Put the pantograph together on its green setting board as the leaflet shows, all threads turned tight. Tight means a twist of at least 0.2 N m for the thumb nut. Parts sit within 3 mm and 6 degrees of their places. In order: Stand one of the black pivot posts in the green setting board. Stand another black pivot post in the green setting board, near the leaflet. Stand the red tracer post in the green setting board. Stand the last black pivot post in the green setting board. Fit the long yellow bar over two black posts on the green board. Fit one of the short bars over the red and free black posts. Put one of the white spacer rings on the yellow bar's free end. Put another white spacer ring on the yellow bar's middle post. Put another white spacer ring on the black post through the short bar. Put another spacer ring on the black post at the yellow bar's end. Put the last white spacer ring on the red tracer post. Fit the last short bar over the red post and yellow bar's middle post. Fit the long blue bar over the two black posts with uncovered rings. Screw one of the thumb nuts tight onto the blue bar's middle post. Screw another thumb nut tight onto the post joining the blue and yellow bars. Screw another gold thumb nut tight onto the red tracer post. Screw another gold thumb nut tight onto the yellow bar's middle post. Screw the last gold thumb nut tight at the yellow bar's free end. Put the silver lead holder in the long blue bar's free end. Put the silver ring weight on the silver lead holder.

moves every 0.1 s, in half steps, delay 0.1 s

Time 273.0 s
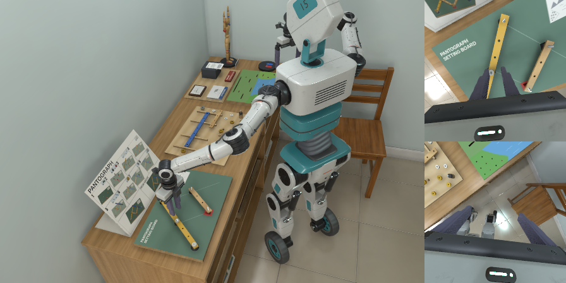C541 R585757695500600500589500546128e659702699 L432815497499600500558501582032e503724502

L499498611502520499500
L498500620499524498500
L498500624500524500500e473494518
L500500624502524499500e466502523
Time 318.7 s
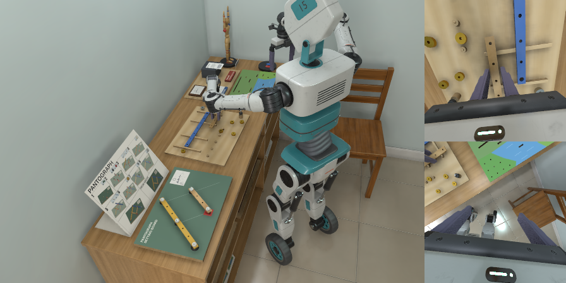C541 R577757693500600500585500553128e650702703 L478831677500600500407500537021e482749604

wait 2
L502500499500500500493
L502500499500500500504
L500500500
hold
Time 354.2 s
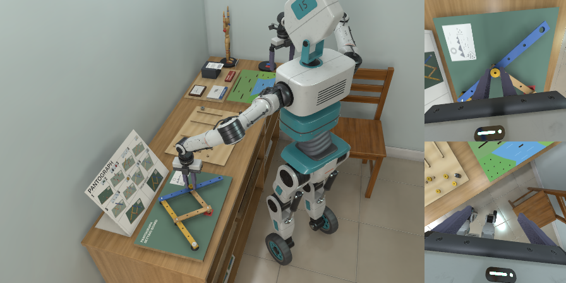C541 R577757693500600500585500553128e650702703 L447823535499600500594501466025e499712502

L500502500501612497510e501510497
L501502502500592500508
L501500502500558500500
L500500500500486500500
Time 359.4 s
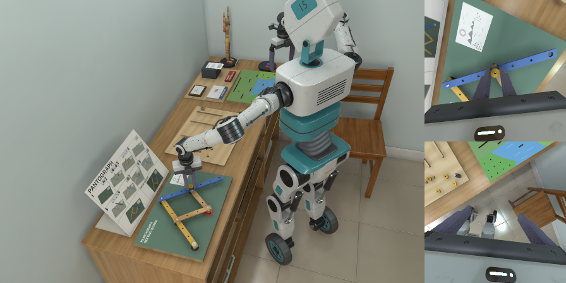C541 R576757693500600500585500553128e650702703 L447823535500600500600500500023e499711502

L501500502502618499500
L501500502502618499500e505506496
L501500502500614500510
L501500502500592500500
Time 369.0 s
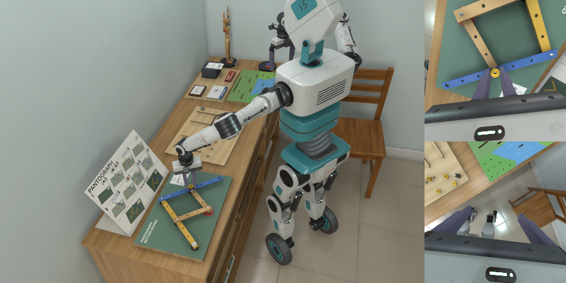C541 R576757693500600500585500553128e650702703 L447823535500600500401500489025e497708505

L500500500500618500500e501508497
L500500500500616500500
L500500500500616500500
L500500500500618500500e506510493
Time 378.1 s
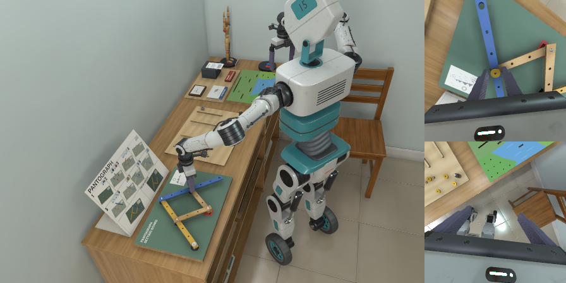C541 R577757693500600500585500553128e650702703 L447824535500600500533500406038e499713502

L502474504
L503464507500498500500
L509464522500490500500
L519474546500484500500
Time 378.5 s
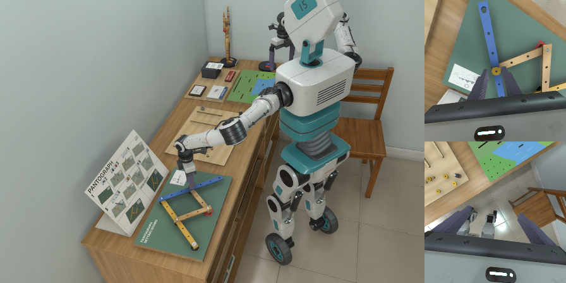C541 R577757693500600500585500553128e650702703 L447818536500600500533500406038e501711501

L529486568500476500500
L538496590500468500500e478510514
L543500608500462500500e465522521
L546500615500460500500
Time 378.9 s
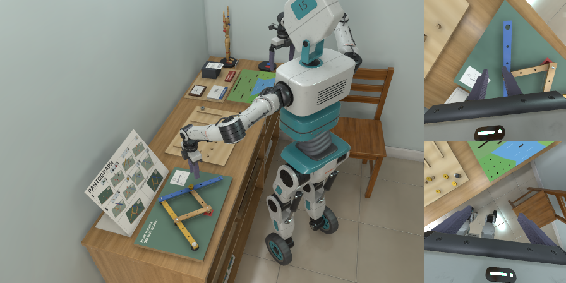C541 R577757693500600500585500553128e650702703 L454814550499600500550500413038e499711502

L549500616502458499500
L549502616502458499500
L549500616500458500500
L549500616500458500500
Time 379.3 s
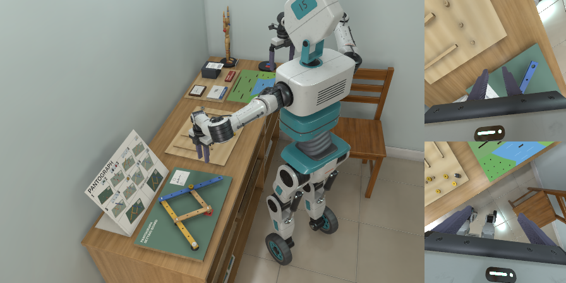C541 R577757693500600500585500553128e650702703 L464814576499600500574500433038e488716511

L547500617502458499500
L547500617502458499500
L547500617502456499500
L549500616502456499500
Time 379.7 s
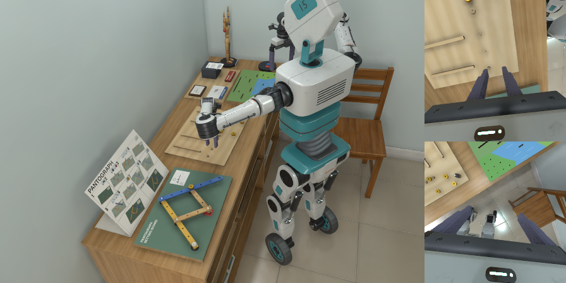C541 R577757693500600500585500553128e650702703 L475814602500600499591500459038e474726530

L549500616500458500500e470536619
L549500616500460500500e480530623
L547500617501458502500e492526625
L549500616503458501500
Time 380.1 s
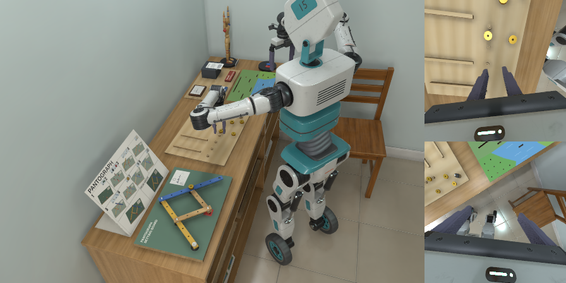C541 R576757693500600500585500553128e650702703 L486814628500600499600500491038e467735557

L549500616502460499500
L547500613502460499500
L542500601503464501500
L535502583503470501500
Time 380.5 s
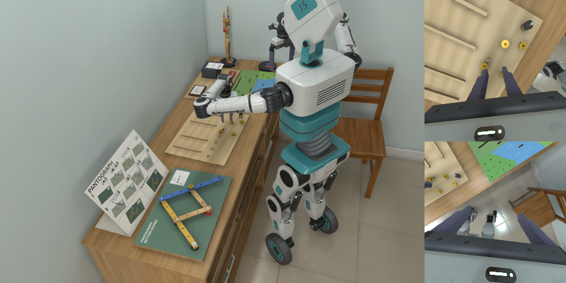C541 R576757693500600500585500553128e650702703 L498814656500600499597500526038e472741589

L523508560503478501500
L513514536503488501500
L505514517
L500512504500498500500
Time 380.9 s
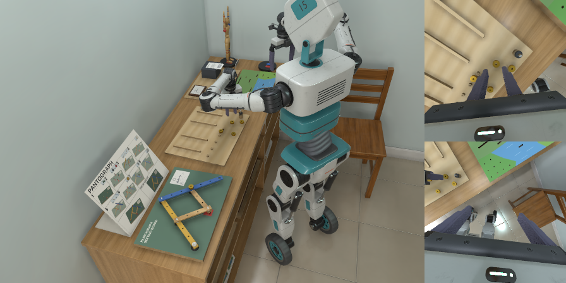C541 R577757693500600500585500553128e650702703 L502816667500600499592500539038e476742597

L500508500
hold
hold
hold
L499516498
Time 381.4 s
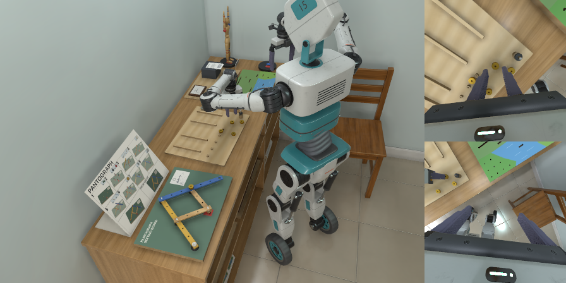C541 R577757693500600500585500553128e650702703 L503818668500600499592500540038e477743598

L499532498
L502546499502500499500
L500550500
L500546500
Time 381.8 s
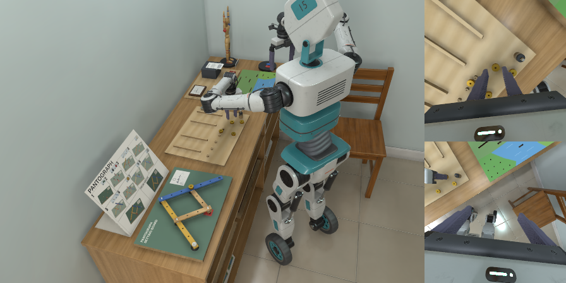C541 R577757693500600500585500553128e650702703 L503824668500600500592500540038e478746598

L501536502
L502524499
L500512500
hold
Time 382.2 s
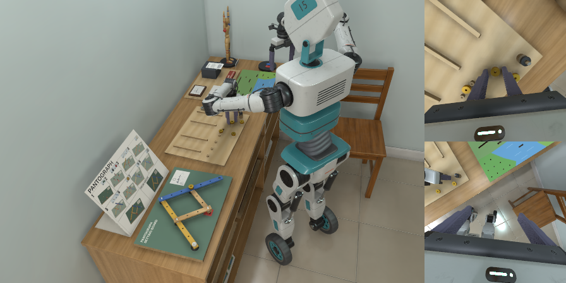C541 R577757693500600500585500553128e650702703 L503832668500600500592500540038e479750598

L500502500
L500500500500500500481
L500500500
hold
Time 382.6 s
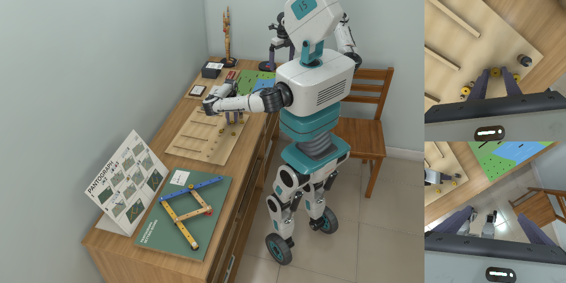C541 R577757693500600500585500553128e650702703 L503833668500600500592500540038e479750598

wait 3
L500500500500500500494
hold
hold
L500488500
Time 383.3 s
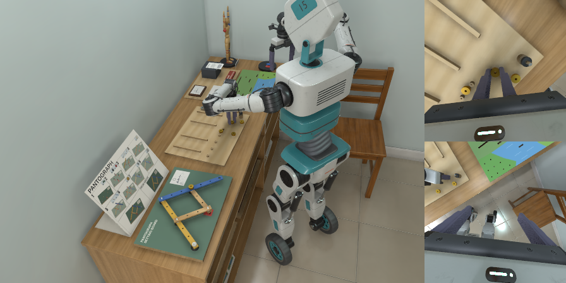C541 R577757693500600500585500553128e650702703 L503833668500600500592500540024e479750598

L499476498
L497458497500498500500
L494444490500492500500
L482438473500478500500
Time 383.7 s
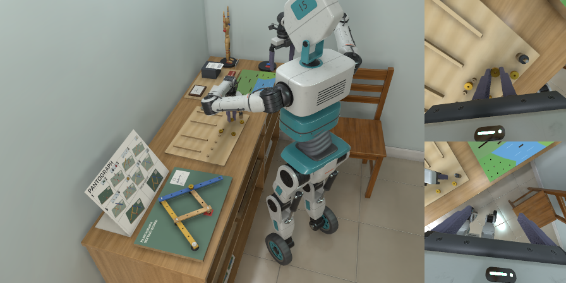C541 R576757693500600500585500553128e650702703 L502826667500600501591500541024e478748597

L469442452500462500500
L455454430499446498500
L443468411497430499500
L436484399497422499500
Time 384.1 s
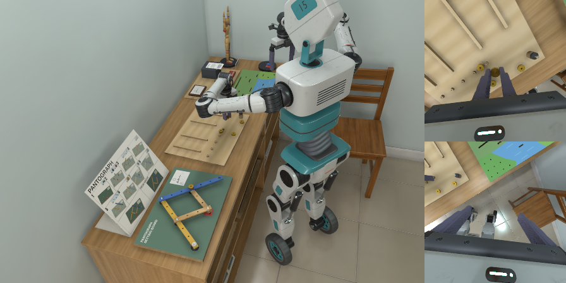C541 R577757693500600500585500553128e650702703 L494814655500600501572499569024e472742585

L434496393497418499500e483476386
L431500392498416501500
L431502392498416501500
L433502391500416500500
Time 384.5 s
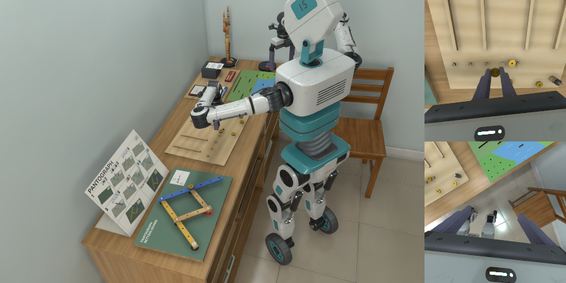C541 R577757693500600500585500553128e650702703 L477813628499600500509500600024e468736554

L434500393499416498500
L432500394497416499500
L432500394498416501500
L431500392498416501500
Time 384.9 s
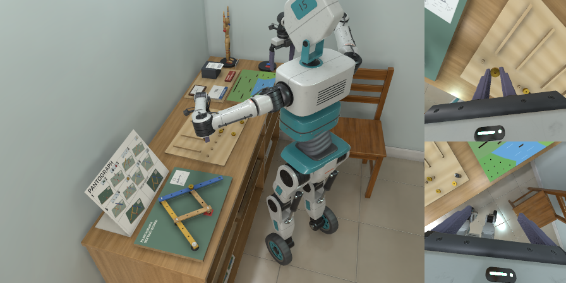C541 R577757693500600500585500553128e650702703 L464813607500600500453500588024e471730537

L431498392498416501500
L431500392500416500500
L432500394500416500500
L432500394498416501500e529480460
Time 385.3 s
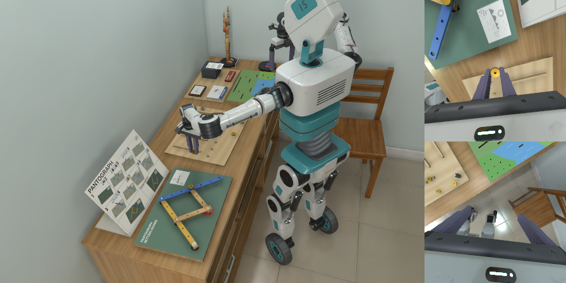C541 R577757693500600500585500553128e650702703 L448813583500600500409500541024e479721522

L431500392498418501500
L431500392498418501500
L431500392498416501500
L432500394499416503500
